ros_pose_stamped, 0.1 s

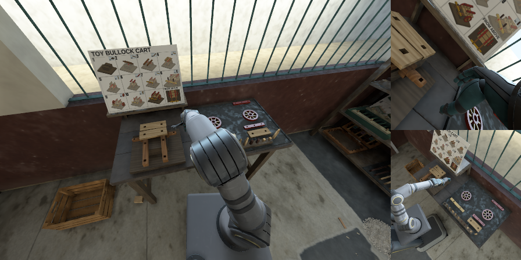R 526 204 897, 10 3 -99, 97 21 11, 59, tips 13 3 105, 18 75 105, 3 76 105. Base. Camera 17 157 1448, 65 -2 -76, -3 -100 0
pose: {position: {x: 0.5258, y: 0.2043, z: 0.8973}, orientation: {x: 0.629, y: 0.776, z: 0.043, w: 0.031}}
gripper: {position: 0.0595}
thumb: {thumb_x: 0.0129, thumb_y: 0.0034, thumb_z: 0.1048}
index: {index_x: 0.0177, index_y: 0.0753, index_z: 0.1055}
middle: {middle_x: 0.0032, middle_y: 0.0757, middle_z: 0.1052}
base: {forward: 0.0000, left: 0.0000, turn_left: 0.000}

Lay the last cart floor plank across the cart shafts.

pose: {position: {x: 0.5333, y: 0.1397, z: 0.8919}, orientation: {x: 0.629, y: 0.776, z: 0.031, w: 0.024}}
thumb: {thumb_x: 0.0130, thumb_y: 0.0031, thumb_z: 0.1047}
index: {index_x: 0.0176, index_y: 0.0755, index_z: 0.1054}
middle: {middle_x: 0.0033, middle_y: 0.0759, middle_z: 0.1057}
